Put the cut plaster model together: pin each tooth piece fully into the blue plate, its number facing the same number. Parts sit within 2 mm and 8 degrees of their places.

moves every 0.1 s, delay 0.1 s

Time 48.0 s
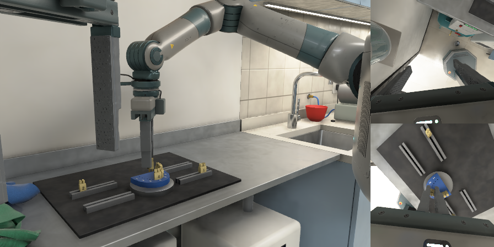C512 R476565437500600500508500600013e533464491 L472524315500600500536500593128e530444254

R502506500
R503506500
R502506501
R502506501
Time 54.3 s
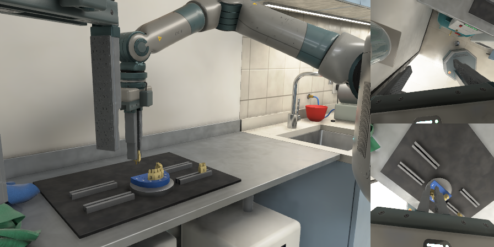C512 R470560438499600500537500593013e533461488 L472524315500600500536500593128e530444254

R507516502
R503514501
hold
hold
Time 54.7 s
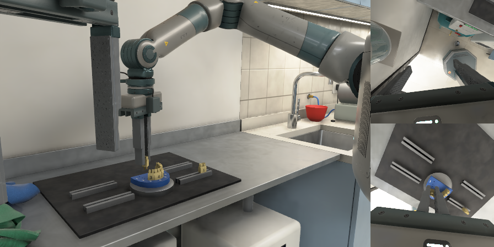C512 R473565438500600500543499590013e532462488 L472524315500600500536500593128e530444254

R502499501
hold
hold
hold
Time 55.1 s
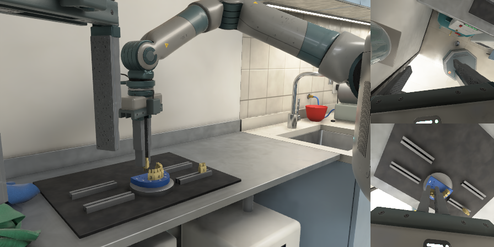C512 R473565438500600500543499590013e532462488 L472524315500600500536500593128e530444254

R501501500500500501490
R501503500
R502505500
R502506501
R502506501
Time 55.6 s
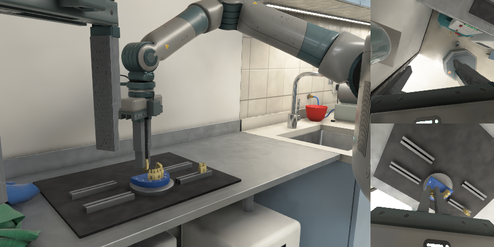C512 R473566438500600501543500590012e532463488 L472524315500600500536500593128e530444254

R502506500
R502506500
R502506500
R501506500
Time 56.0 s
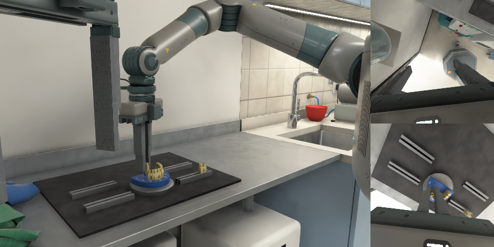C512 R473569438499600501543500590012e531464488 L472524315500600500536500593128e530444254

R501507500
R501507501
R501507501
R501506501
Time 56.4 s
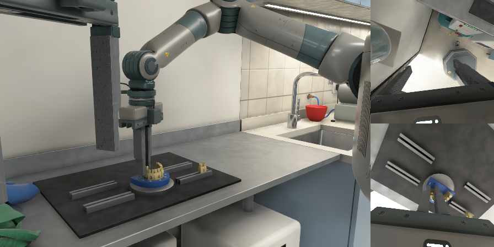C512 R473571438500600501543500590012e531465488 L472524315500600500536500593128e530444254

R501504500
hold
hold
R501499501
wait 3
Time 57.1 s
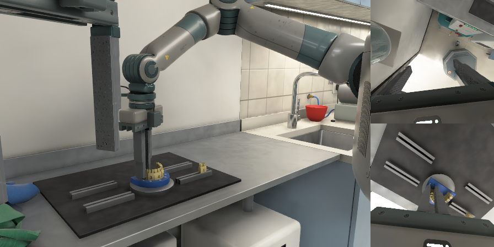C512 R473573438500600500543500590012e530466488 L472524315500600500536500593128e530444254

R502499500500500500511
hold
hold
R501499501
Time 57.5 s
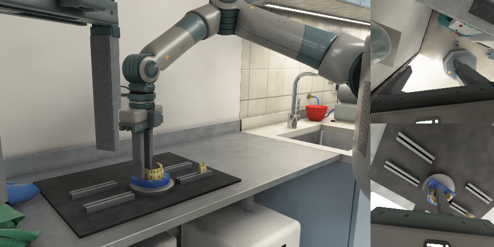C512 R473573438500600501543500590023e530466488 L472524315500600500536500593128e530444254

R501497501
R501490501
R502481501
R506476503500497500500
R513476507500492500500
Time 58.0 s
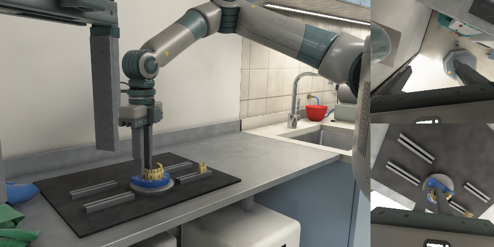C512 R474567439500600501542500591023e532463489 L472524315500600500536500593128e530444254

R523484514500482500500
R533492522500473500500
R544497529500464500500
R552499533500458499500
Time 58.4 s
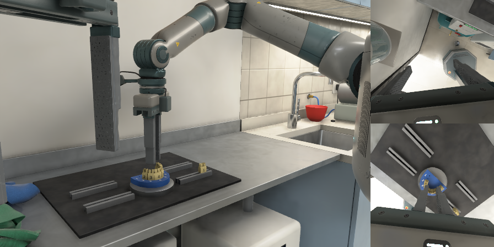C512 R485564446499600501510500599023e539461498 L472524315500600500536500593128e530444254

R556499536500455499500e539504548
R557501536500454499500e541506546
R553507534500456500500e540510543
R547513530500461499500e534515537
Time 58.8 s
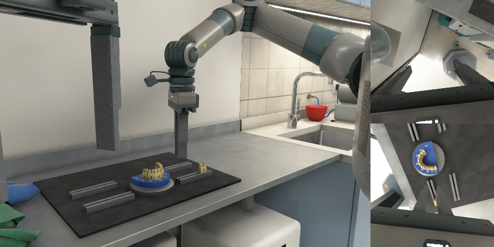C512 R501565457499600500464499593023e554462515 L472524315500600500536500593128e530444254

R537516523500470499500e524516527
R526515516500480499500
R514509508500489499500
hold
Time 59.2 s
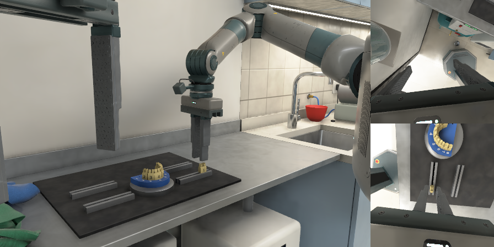C512 R511570463500600500438500579023e561467523 L472524316500600500536500593128e530444254

hold
hold
R501511501
R501521501
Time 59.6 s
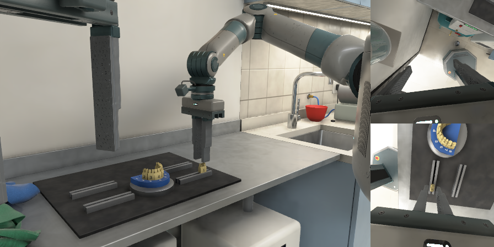C512 R511570463500600500437500578023e561467523 L472524315500600500536500593128e530444254

R501524501
R501518501
hold
R502503500500500501487
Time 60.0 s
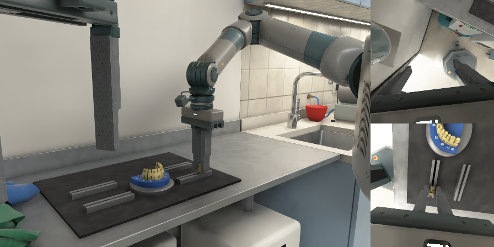C512 R511578463500600500438500578023e558472523 L472524316500600500536500593128e530444254

hold
hold
hold
R500498500
R501491500500500500497
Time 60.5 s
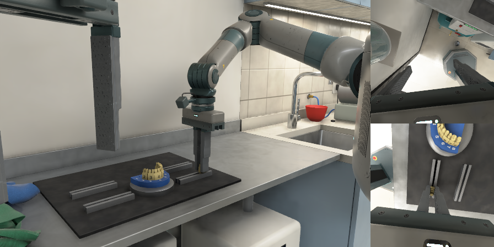C512 R512578463500600500437500578013e559472523 L472524315500600500536500593128e530444254

R500483500500501500506
R498473499500503500500e505484496
R494467496500508500500e503480492
R484466491500517500500e495478485
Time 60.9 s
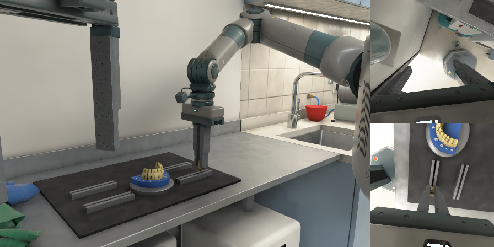C512 R511572463500600500439500579013e560467522 L472524315500600500536500593128e530444254

R475468485500526500500e486480479
R465475480500535500500e476482471
R459482476500542500500e469485465
R455490474500546500500e465489461
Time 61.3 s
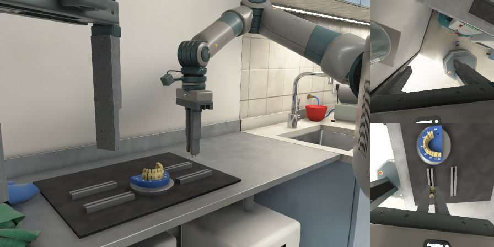C512 R502562458500600500467500594013e554460513 L472524315500600500536500593128e530444254

R454495474500547501500e465493460
R454499474500547501500e465496458
R455499475500547501500e467498458
R457499476500544501500e469499458
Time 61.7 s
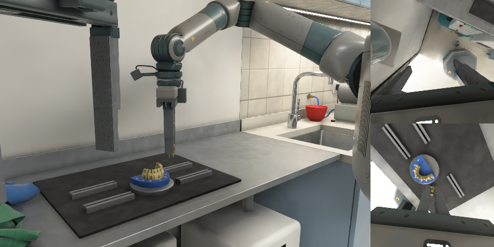C512 R485560449501600500522500598013e542458499 L472524315500600500536500593128e530444254

R461499478500540501500
R470501483500531501500
R480503488500522501500
R490510495500512501500
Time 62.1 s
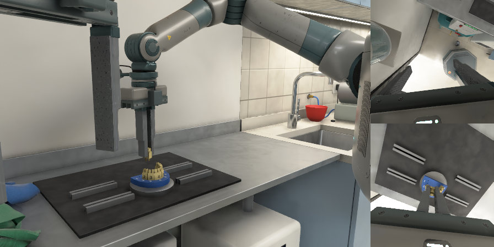C512 R472560442501600500562499578013e534458488 L472524315500600500536500593128e530444254

R497515499
R501514500
hold
hold
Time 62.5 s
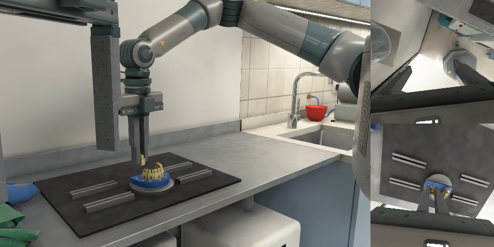C512 R470565441500600500568500573013e532461487 L472524316500600500536500593128e530444254

hold
R501499501
R501499501500500500490
R501500501
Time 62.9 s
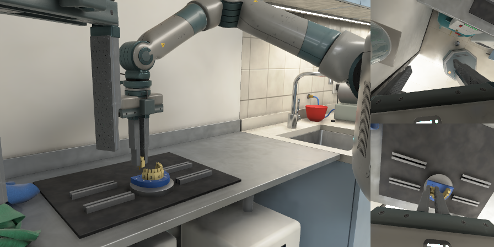C512 R470565441500600500568500573013e532461487 L472524315500600500536500593128e530444254

R501501501
R501503501
R501504501
R501506500
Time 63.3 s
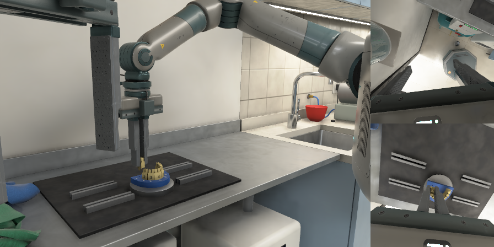C512 R470566441500600500568500573013e532461487 L472524315500600500536500593128e530444254

R502506500
R502506500
R502506501
R502506501
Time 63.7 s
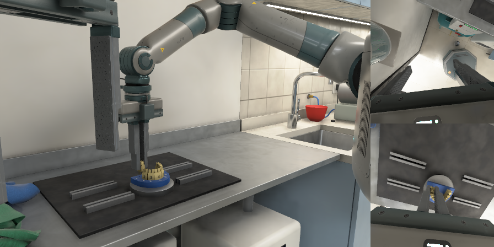C512 R470569440500600500568500573013e531463487 L472524315500600500536500593128e530444254

R502507501
R501507500
R501507500
R501506500
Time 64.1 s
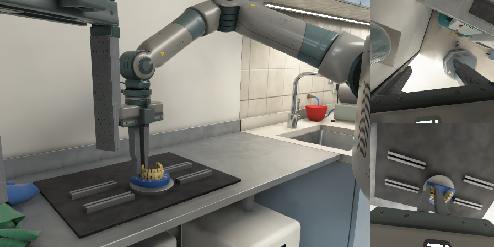C512 R470571441500600501568499573013e530464486 L472524315500600500536500593128e530444254

R501506500
hold
hold
hold
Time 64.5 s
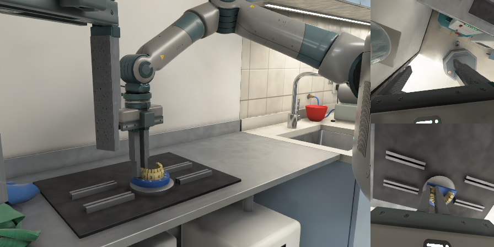C512 R470573441500600500568499573013e530465486 L472524315500600500536500593128e530444254

R501500500500500501510
hold
R502500501
hold
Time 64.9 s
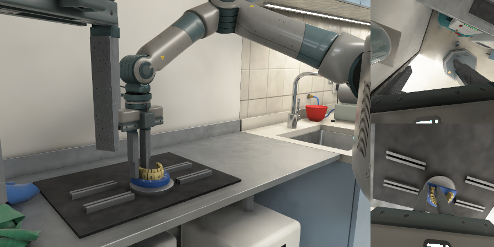C512 R470573440500600501568500573023e530465486 L472524315500600500536500593128e530444254

R502494501
R501484501
R501471500
R501460500
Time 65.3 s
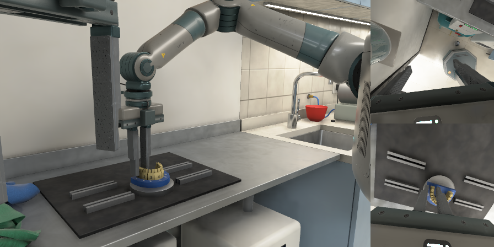C512 R470569440499600500568500573023e531463487 L472524315500600500536500593128e530444254

R505452499500500500517
R512448496
R520451493500500500530
R525457490e519472499
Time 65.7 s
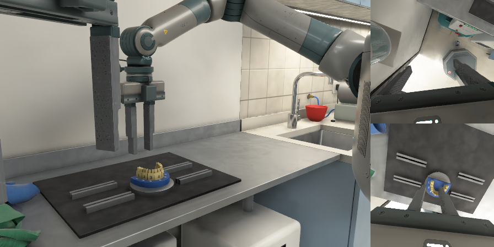C512 R473553439499600500568500573060e537454487 L472524315500600500536500593128e530444254

R525468491500500499510e516477498
R521478492
R514487495
hold
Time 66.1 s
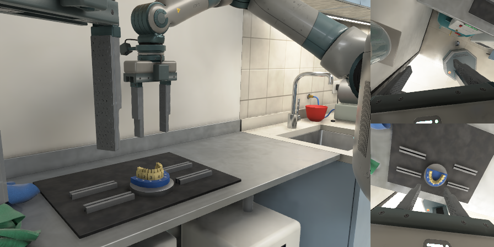C512 R480544436500600501568500573070e542446487 L472524315500600500536500593128e530444254

hold
R502499500
hold
hold
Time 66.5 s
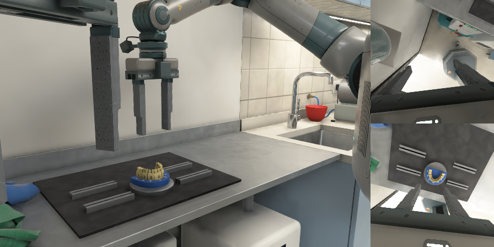C512 R481543436500600500568500573070e542446487 L472524315500600500536500593128e530444254

hold
hold
hold
hold
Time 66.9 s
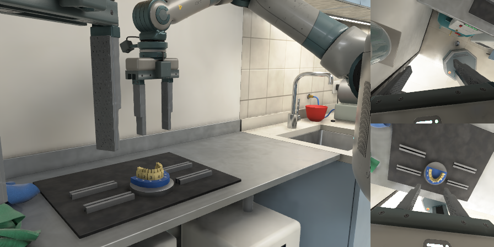C512 R481543436500600500568500573070e542446487 L472524315500600500536500593128e530444254

done
